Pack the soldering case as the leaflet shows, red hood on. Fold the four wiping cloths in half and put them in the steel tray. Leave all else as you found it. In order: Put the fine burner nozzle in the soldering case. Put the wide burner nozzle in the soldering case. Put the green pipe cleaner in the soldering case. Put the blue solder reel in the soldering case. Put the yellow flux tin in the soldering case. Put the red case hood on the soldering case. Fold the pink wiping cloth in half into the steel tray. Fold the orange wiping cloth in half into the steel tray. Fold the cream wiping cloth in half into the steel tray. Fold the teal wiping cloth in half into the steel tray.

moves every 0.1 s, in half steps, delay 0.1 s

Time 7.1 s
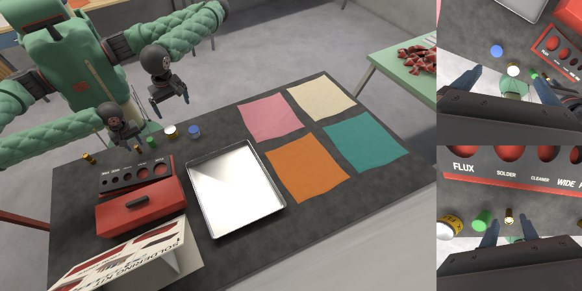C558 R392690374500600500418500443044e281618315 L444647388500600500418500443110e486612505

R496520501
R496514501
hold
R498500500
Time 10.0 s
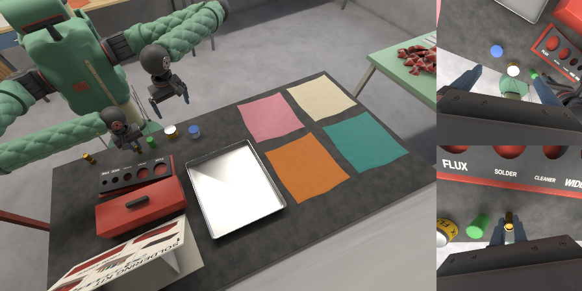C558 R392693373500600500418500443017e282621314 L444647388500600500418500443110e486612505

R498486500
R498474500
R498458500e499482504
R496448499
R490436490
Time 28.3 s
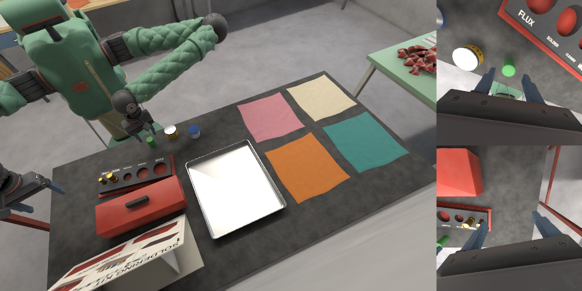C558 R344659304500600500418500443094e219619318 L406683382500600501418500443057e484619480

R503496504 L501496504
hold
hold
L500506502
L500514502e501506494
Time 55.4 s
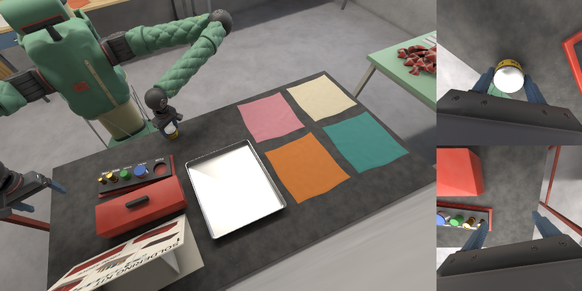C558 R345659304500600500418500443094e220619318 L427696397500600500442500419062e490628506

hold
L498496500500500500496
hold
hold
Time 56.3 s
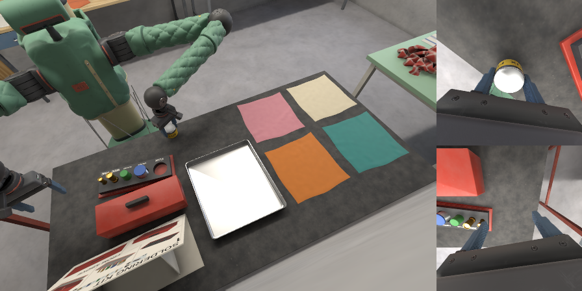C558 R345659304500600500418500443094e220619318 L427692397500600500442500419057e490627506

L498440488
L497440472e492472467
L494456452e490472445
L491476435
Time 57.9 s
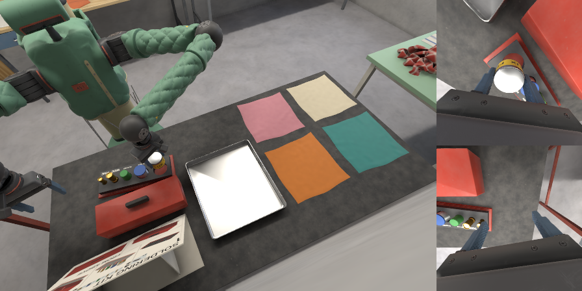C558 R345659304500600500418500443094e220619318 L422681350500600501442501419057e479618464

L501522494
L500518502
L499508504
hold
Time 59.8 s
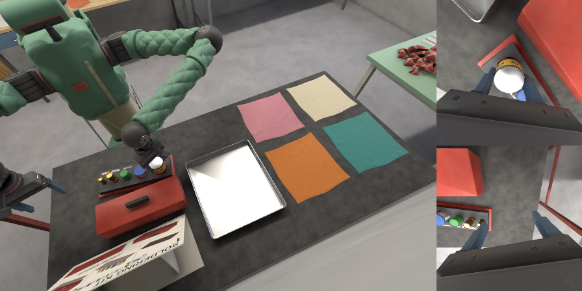C558 R345659304500600500418500443094e220619318 L422686348500600500442500419057e478621461

L500512502e498508490
L500512502
L501514504
L501512504
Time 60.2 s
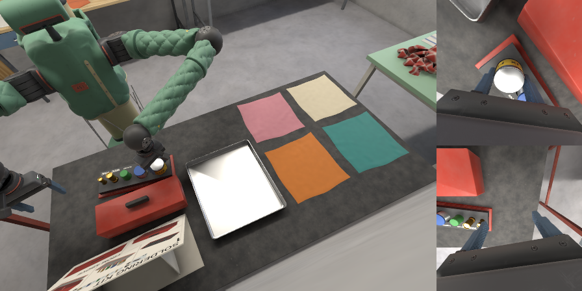C558 R345659304500600500418500443094e220619318 L422690348500600500442500419057e478622461

L500512502
L500510502
L500508502
hold
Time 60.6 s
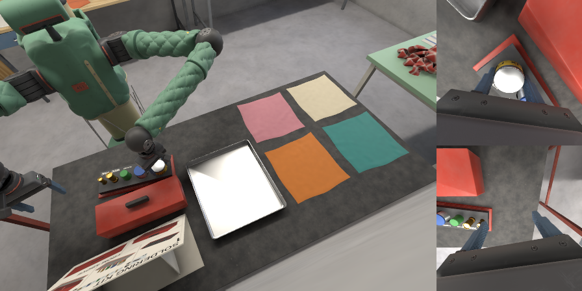C558 R345659304500600500418500443094e220618318 L422693348500600500442500419057e479623460

hold
L501500504500500500510
hold
hold
hold
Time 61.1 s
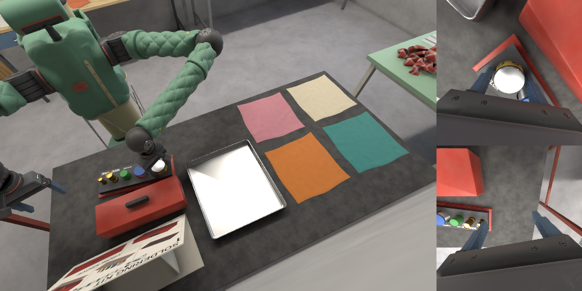C558 R345659304500600500418500443094e220619318 L422693348500600501442500419067e479624460

L500496502
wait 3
R511498504 L500486502
R521498504500502500500 L500474502
R534498506500504500500 L500458502
R544498506498504500503 L501448504e493482495
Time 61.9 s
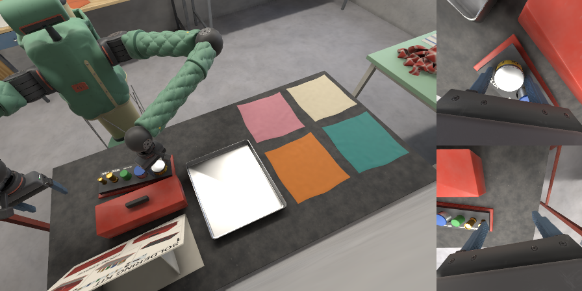C558 R348659304500600500417500444094e223618317 L422690348500600501442500419067e478622461

R556500506498506500500 L505432507e494474503
R566500507500506500505 L512426512e498476511
R570502508500506500500 L527430524500508500500e504482522
R572502508500506500507 L540444533500518500497e510490533
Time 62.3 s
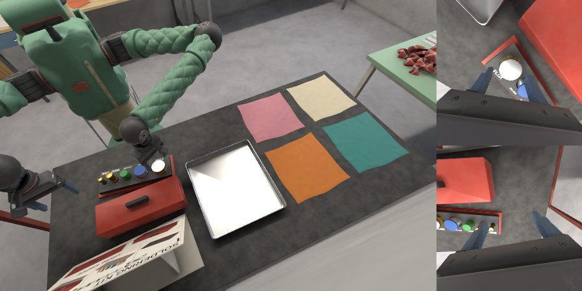C558 R358659305500600500415500447094e232617315 L423679349500600500442500419067e478617463

R570500508500508500500 L552456544500522500500
R570500508500508500500e580494494 L559464546500524500500
R570500506498508498500e579494496 L559468548500524500500
R570500506498506498503e581498498 L559468548500522500496
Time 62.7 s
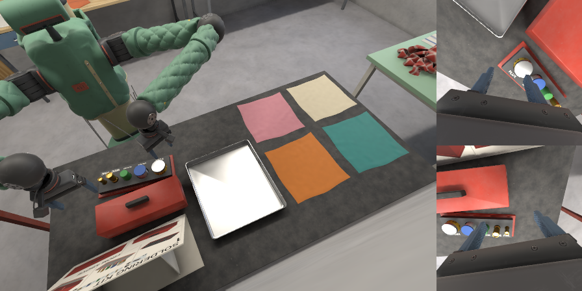C558 R374660306500600500412500452101e250614314 L434669357500600500429500429064e482615476

R570502506500506500500e581506498 L559468548500522500500
R570502506500506500500e581506500 L559468548500522500500
R568502506500508500500e582504502 L557466547500522500500
R566502507500508498503e580504504 L557468547500522500497
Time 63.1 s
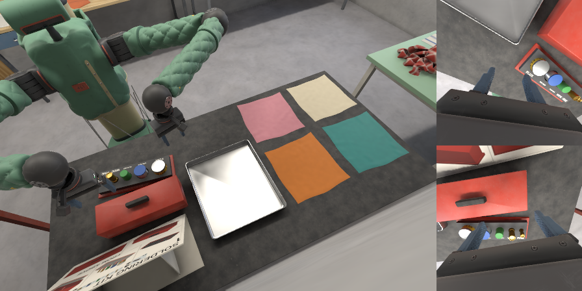C558 R387661307500600500410500455104e261613314 L445663366500600500420500440060e485616486

R568502506500506498500 L557466547500522498500
R568502504500506498500 L557468547500522498500
R566508505500506500500 L548470540500520500500
R560516504500506500500 L538478532502516500500
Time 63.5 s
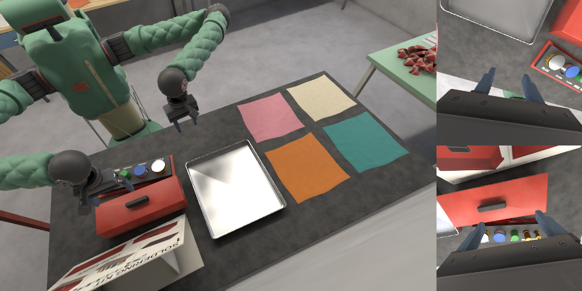C558 R403662308500600500408500461107e278613316 L459657377500600499411500455057e488618500

R543530503 L528482523502512500500e502504512
R524536500 L519484517500510498500e499498508
R510530498e527518501 L508488511
R506522501
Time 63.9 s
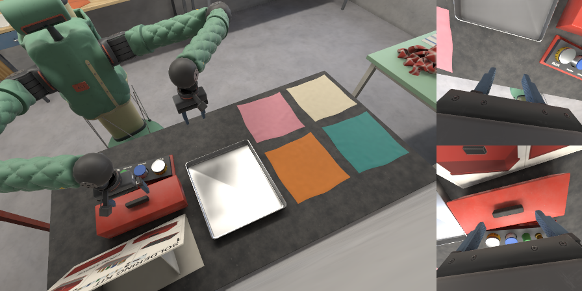C558 R412669308500600501407500462107e285617316 L465654381500600500407500463057e488617505

hold
hold
R498498500
hold
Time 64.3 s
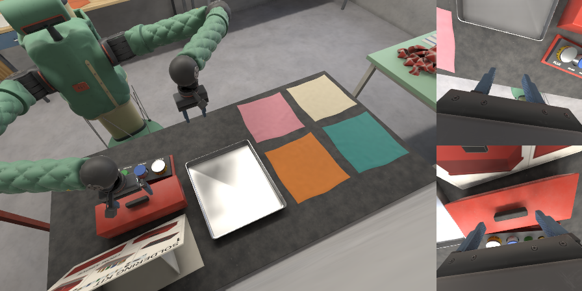C558 R413671308500600500407500462107e286617316 L466654381500600500407500463057e488617505

hold
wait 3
R494496499 L496496499
L493496497
hold
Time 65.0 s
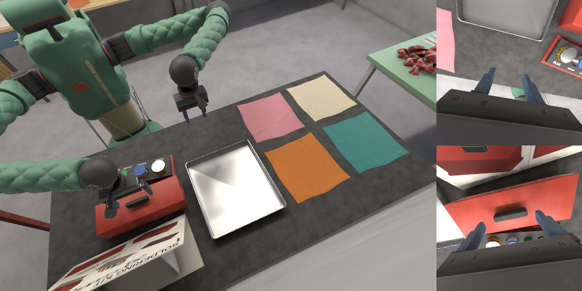C558 R412671308500600500407500462107e285617316 L465654381500600500407500463057e488617504

R496498501
hold
hold
R498502500
R496512501
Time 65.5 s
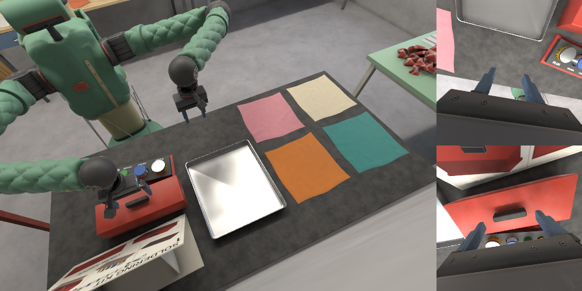C558 R412671308500600500407500462107e285617316 L465654381500600500407500463057e488617504

R496524501500502500500
R496530501
R498530500
R496526501
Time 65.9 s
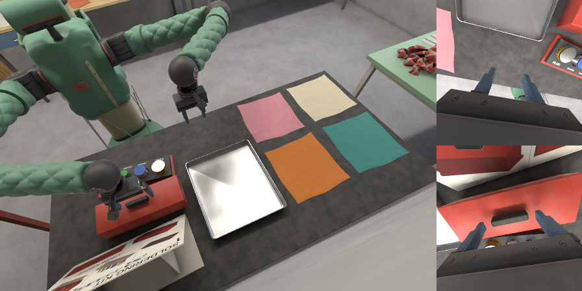C558 R412678308500600500407500463107e285620315 L465654381500600500407500463057e488617504

R496520501
R496514501
R498506500
hold
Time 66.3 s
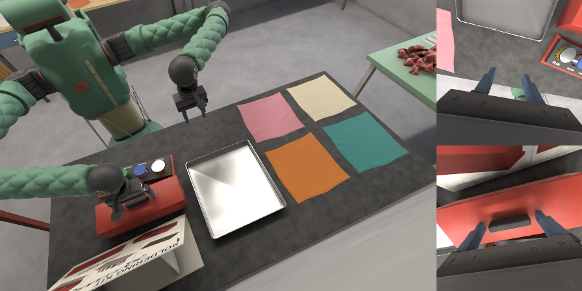C558 R412681308500600500407500463107e285622315 L465654381500600500407500463057e488617504

R498496500500500500460
R496496501500500500460
R496496501500500498460
R498498500500500498460
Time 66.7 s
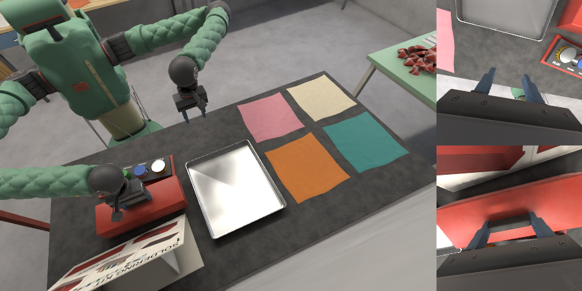C558 R412681308500600500407500463080e285622315 L465654381500600500407500463057e488617504

R498498500500500498490
R498498500500500498490
R498498500500500498490
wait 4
R498488500e515496503
R498478500e513494504
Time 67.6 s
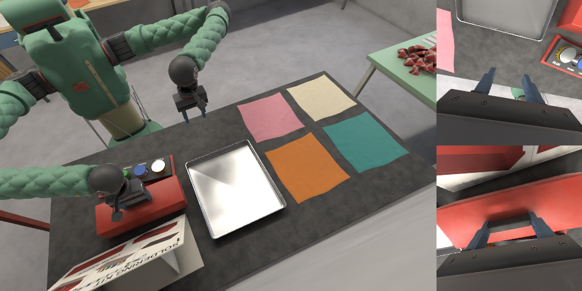C558 R412681308500600500407500463080e285622315 L465654381500600500407500463057e488617504

R496462501
R496450501
R496434501
R498428502
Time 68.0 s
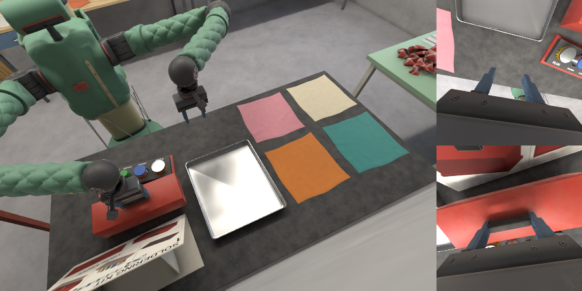C558 R412674307500600500407500463080e285619315 L465654381500600500407500463057e488617504

R498424502e518474511
R498428502e521472513
R493428507
R489436516500502500500
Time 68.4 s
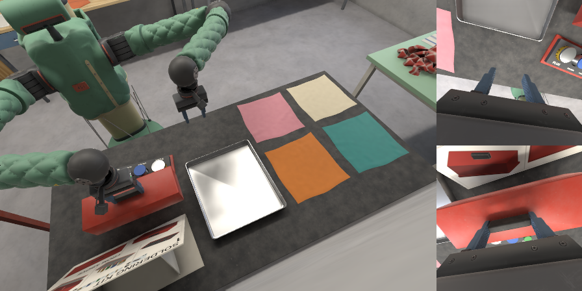C558 R412658308500600500407500463080e285611318 L465654381500600500407500463057e488617504

R482452534500504500500
R474474549500506500500
R468488560500506500500e486494498
R466492561500506500500e486494498
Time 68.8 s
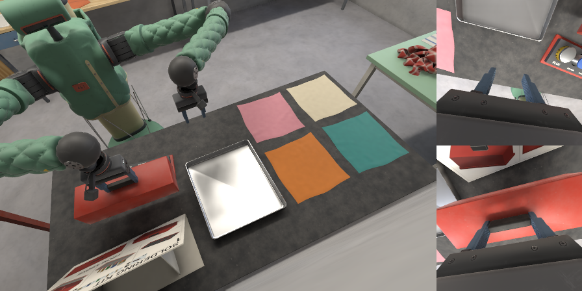C558 R408652317500600500406500467080e281607318 L465654381500600500407500463057e488617504

R468494562500506500500e486498498
R469496564500506500500e489502498
R468496562500506500500e490498500
R468496560500506500500e490496500
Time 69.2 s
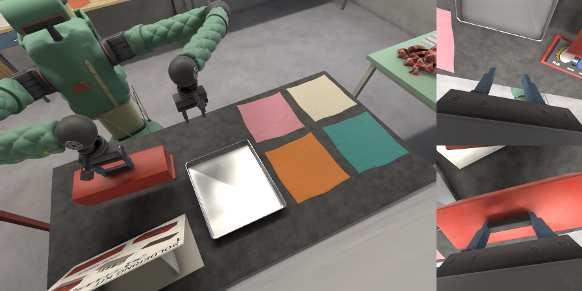C558 R402652330500600499404500471080e275605318 L465654381500600500407500463057e488617504

R466496563500506500500e490498500
R470500560502506500500e494500499
R476522547502506500500e497512494
R483540527e503522491
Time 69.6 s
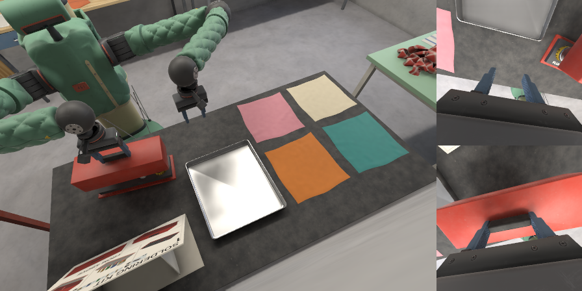C558 R396654342500600500403500475080e272604318 L465653381500600500407500463057e488617504

R490544512e508528490
R495536505e511524494
R498526500
R496520501
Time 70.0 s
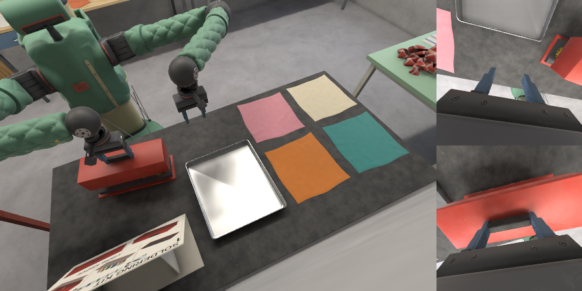C558 R395663343500600500403500476080e271607317 L465654381500600500407500463057e488617504

R496518503
R496518503
R498520500
R498520500
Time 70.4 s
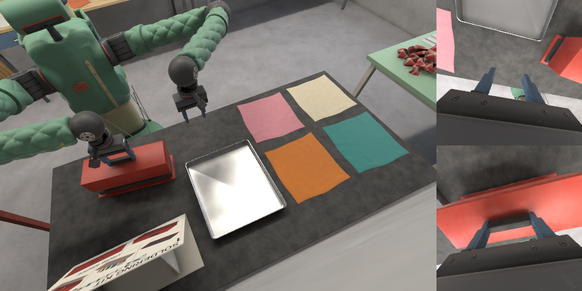C558 R395667343500600500403500476080e271609316 L465653381500600500407500463057e488617504

R498514500
R498508500
hold
hold
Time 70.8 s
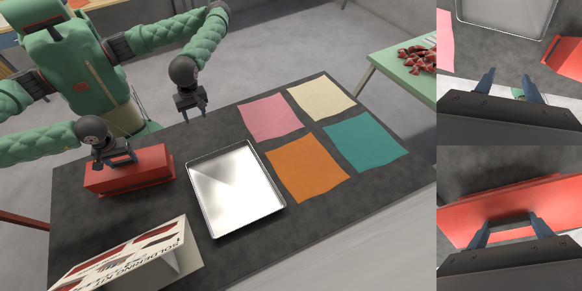C558 R395671343500600500403500476080e272611315 L465654381500600500407500463057e488617504

hold
hold
hold
R496496501
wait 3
R498498500
R498502500
R498508500
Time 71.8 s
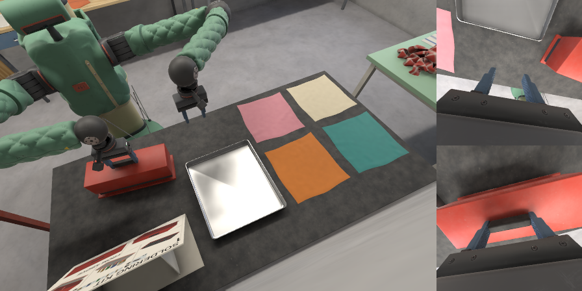C558 R395672343500600500403500476080e272612315 L465654381500600500407500463057e488617504

R498512500
R498512500
R496512501
R496512501e514508500
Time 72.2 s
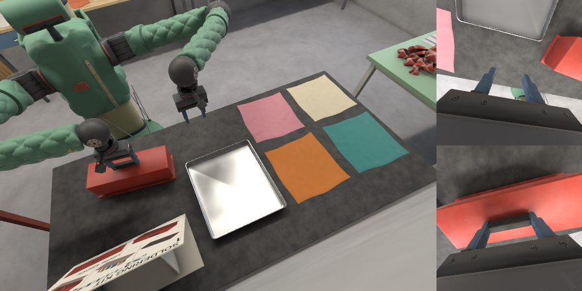C558 R395675343500600500403500476080e272613315 L465654381500600500407500463057e488617504

R496512501
R498508502
R498506500
hold
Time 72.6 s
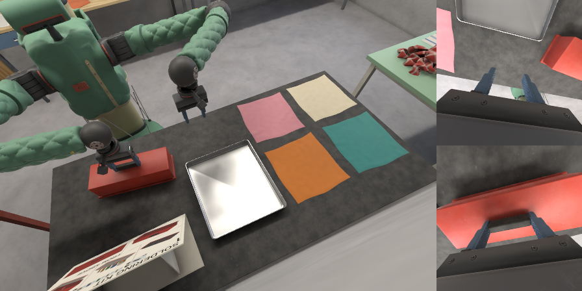C558 R395678343500600500403500476080e272614315 L465654381500600500407500463057e488617504

hold
hold
hold
R496500501500500500519
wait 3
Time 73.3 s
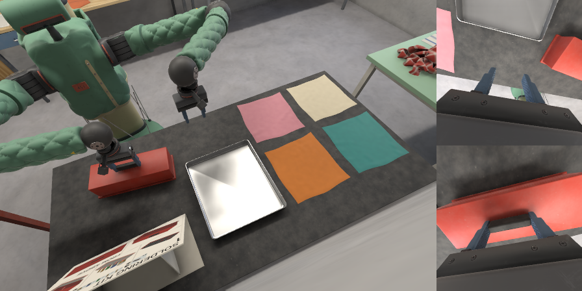C558 R395678343500600500403500476080e272614315 L465654381500600500407500463057e488617504

hold
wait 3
R498486502 L492498501500504500500
R498472502 L486498500500508500500
R498456500 L478498502500512500500
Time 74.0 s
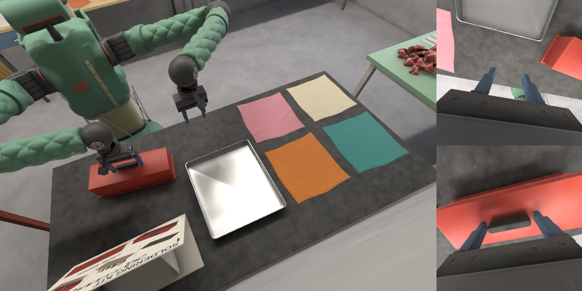C558 R395677343500600500403500476099e272613315 L464654381500600500407500464057e488617504

R494448501 L472498503500516500497
R489448504500492498500 L466500502500520500500
R481456509500482498495 L462500503500524500500
R479468510500472500500e494496501 L458502501500526500500
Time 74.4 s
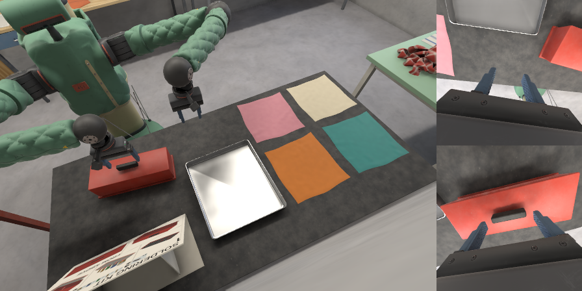C558 R394669344500600500403500474099e271611315 L460654381500600500403500474054e488618503

R479480510500466500491e496502499 L458502501500526500500
R479488510500462500500e495510497 L458502503500526500500
R477492510500460500497e493514495 L458500503500526500500
R475494510500462500500 L456502502500524500500
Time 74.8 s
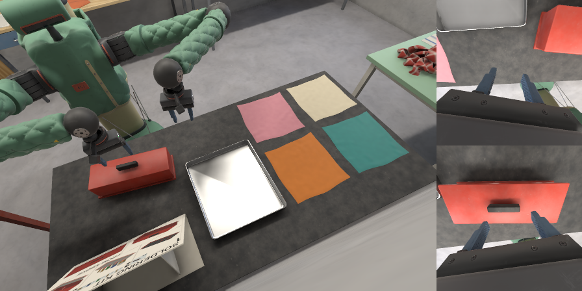C558 R391664346500600500412500452090e268610315 L452655382500600500400500492054e488618502

R476494512500462500496 L458500501500524500500
R476496512500462500500 L458502503500526500500
R476496512500462500496 L458502503500526500500
R474496513500462500500 L458502503500526500500e498502476
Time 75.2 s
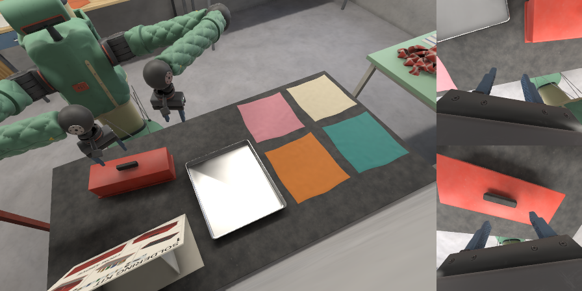C558 R386664348500600500431500428079e263612314 L443656382500600500401500513054e487619499

R474494513500462500497 L458502501500526500500e498500478
R475494510500462500500 L458500501500526500500e498500476
R476494512500462500496 L458502503502526500500e497502474
R475496510500462500500 L460502503502526500500
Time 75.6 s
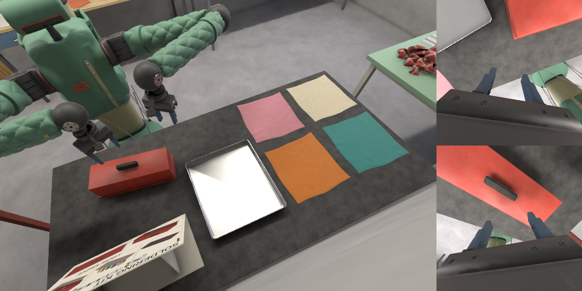C558 R381663350500600500451500413076e261614314 L435657382500600500404500529054e487618497

R474496513500462500497 L458502503500526500497
R474494513500460500500e489510498 L458500503500526500497
R476494512500462500496 L458500503500526500497
R474494513500462500500 L458502501500526500500
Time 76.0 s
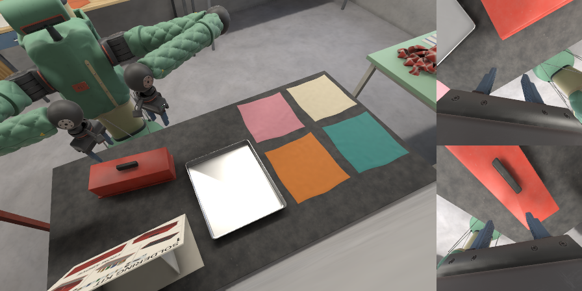C558 R377663353500600500476500403069e257615313 L427658383500600500411500546054e487618493

R474494513500462500496 L458502501500526500500
R476496512500462500500 L458502503500524500500
R476496512500462500497 L458502503500526500500
R476494512500462502500 L460502503500526502500e495502474
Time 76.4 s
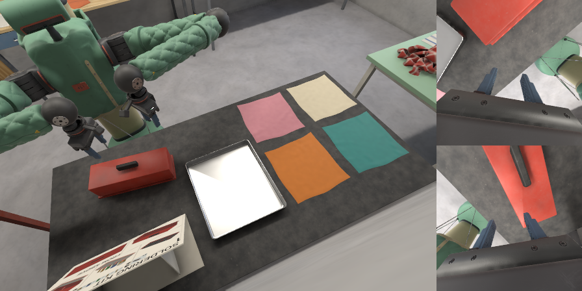C558 R372662355501600500504500400061e254617313 L419659383500600500421500562051e486618489

R476494512500462502496 L458502503500526502500
R476494512500462500500e489510498 L458502503500526500500
R474494513500462500500e485512497 L458504503500524500500
R478496512500466500500e491512497 L464502502500522500500
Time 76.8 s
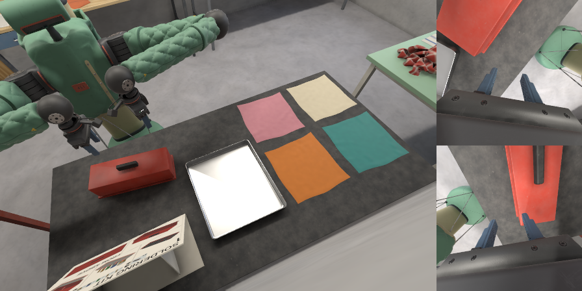C558 R367661358500600500534500406054e250619313 L410660384500600500436500577051e485617483

R481498509500472500496e493514497 L470500503500518500500
R487496506500480500500 L478498502500514500500
R489496506500486500500 L484498503500510500500
R495496505500492500500 L490498502
